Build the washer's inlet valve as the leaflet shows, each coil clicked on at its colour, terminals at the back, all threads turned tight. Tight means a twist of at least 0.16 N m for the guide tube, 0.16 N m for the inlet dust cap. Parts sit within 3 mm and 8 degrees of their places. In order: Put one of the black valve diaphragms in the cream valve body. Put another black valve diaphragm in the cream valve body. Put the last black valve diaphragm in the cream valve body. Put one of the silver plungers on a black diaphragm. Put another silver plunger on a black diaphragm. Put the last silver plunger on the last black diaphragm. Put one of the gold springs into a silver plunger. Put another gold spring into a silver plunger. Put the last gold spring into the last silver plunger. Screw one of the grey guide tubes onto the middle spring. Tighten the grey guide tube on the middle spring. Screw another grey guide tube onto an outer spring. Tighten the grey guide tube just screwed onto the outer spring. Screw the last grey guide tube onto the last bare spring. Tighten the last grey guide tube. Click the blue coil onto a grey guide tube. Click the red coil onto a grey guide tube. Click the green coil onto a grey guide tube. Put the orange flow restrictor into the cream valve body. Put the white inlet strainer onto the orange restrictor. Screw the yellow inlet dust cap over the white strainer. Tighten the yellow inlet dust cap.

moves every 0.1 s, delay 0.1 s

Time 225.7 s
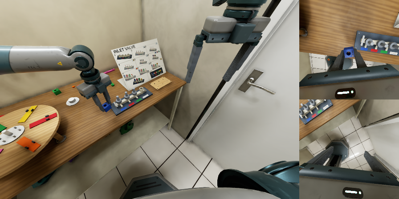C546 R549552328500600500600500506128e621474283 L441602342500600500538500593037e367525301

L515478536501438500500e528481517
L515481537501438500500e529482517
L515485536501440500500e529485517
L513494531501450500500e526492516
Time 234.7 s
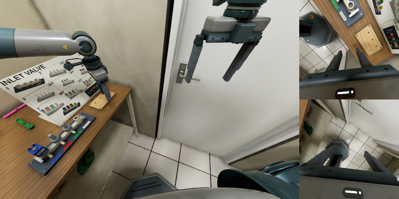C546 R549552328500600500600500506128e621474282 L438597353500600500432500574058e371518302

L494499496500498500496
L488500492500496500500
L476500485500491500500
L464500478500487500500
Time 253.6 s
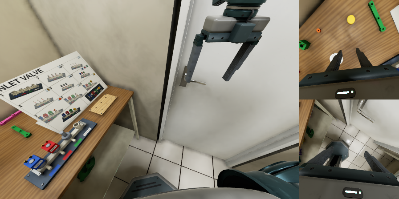C546 R549551328500600500600500506128e621474283 L314608267501600500573499568058e339561189

L433505472500474502500e498498505
L434503471500474502500e495496511
L435500469499474502500e496494512
L438497466500474501500e494493516
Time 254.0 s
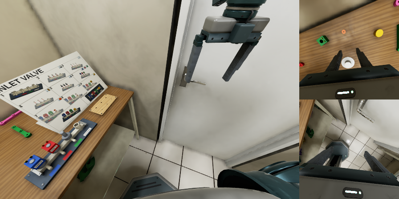C546 R549552328500600500600500506128e621474284 L290611258501600500548499588058e338560190

L446494465500476502500
L456493466500479502500
L470498473499485502500
L481505482499490501500
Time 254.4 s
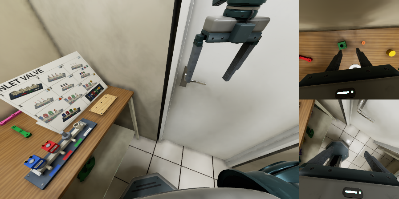C546 R549551328500600500600500506128e621474283 L269609244501600501518499598058e337557195

L491511491
L497512496
L500508499
hold
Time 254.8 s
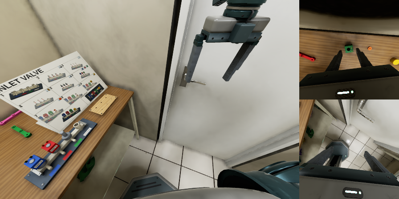C546 R549551328500600500600500506128e621474283 L266613241501600500512500599058e337557195

hold
hold
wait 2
L501503499
L501510499
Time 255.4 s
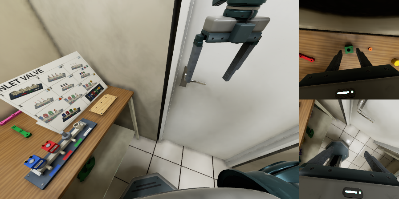C546 R549551328500600500600500506128e621474283 L266614241500600500512500599058e337557195

L501518499
L501524499e501507499
L501522499e501506499
L501516499
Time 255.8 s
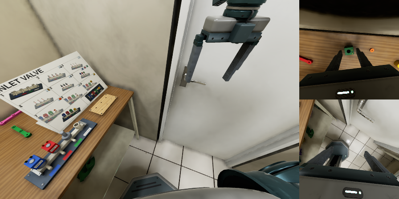C546 R549551328500600500600500506128e621474283 L266620241500600500512500599058e337558195

L501508499
hold
hold
L501498500500500501460
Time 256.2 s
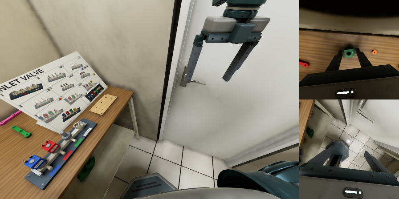C546 R549552328500600500600500506128e621474284 L266624241501600500512500599058e337559194

L501498500500500501460
L501498500500500500460
hold
hold
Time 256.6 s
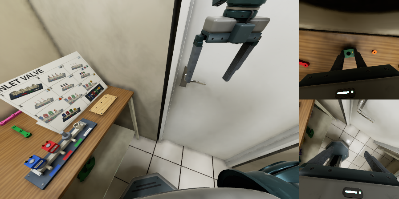C546 R549552328500600500600500506128e621474284 L266624241500600500512500599037e337559194

L501499499
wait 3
L501493499
L502487500
L506480505501498501500
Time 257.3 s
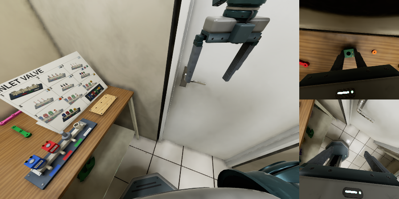C546 R549552328500600500600500506128e621474284 L266624241500600500512500599037e337559194

L513477511500496501500
L526477523500493501500
L539478532500490500500
L551478537500486499500e503505494
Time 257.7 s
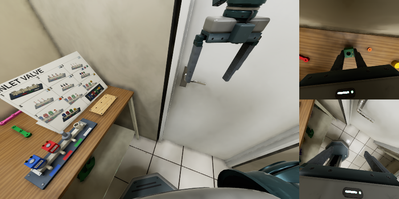C546 R549551328500600500600500506128e621474284 L271617246499600500507500600037e338559192

L560477537501483499500
L565479534501482499500
L569482532501481499500
L571486530500480498500e501503498
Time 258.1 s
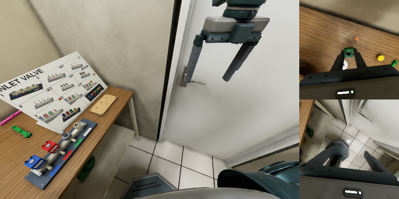C546 R549552328500600500600500506128e621474283 L288610257498600500490500599037e338560190

L573488529500480498500e499502503
L573491528500480498500e498500505
L573492528501480499500e497498508
L573493528501480499500e495496514
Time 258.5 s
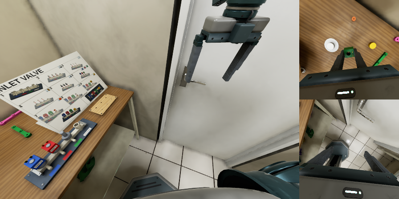C546 R549551328500600500600500506128e621474283 L315606269499600500464500593037e338560190

L574492528501480499500e493493520
L573492529500479498500e491490527
L573492529500479498500
L572491531500479498500
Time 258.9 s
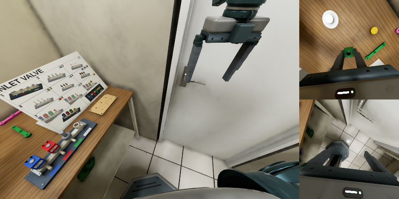C546 R549551328500600500600500506128e621474284 L337604278498600500445499583037e336558196

L572489532501480499500
L571485532501480499500
L571482532501479499500
L570480530500479498500
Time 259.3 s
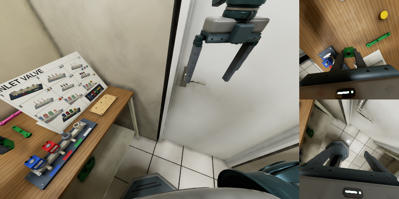C546 R549552328500600500600500506128e621474283 L361601289498600500426499567037e333552211

L571480528500479498500
L569483525500480499500e506468569
L566488523500481499500
L552499518500485499500
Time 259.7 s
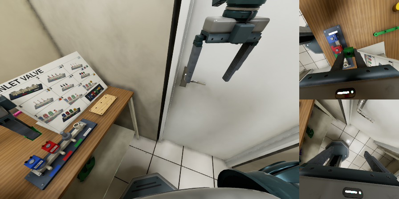C546 R549552328500600500600500506128e621474283 L387594300499600500410499545037e333539240

L537511512500490499500
L520517506
L509516502
L503510499501499499500
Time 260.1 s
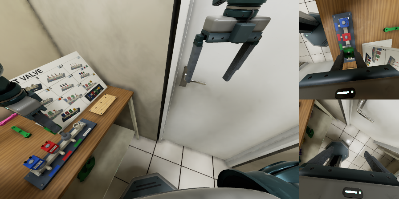C546 R549551328500600500600500506128e621474283 L399597304499600500406499534037e335537249

hold
hold
hold
L500503500
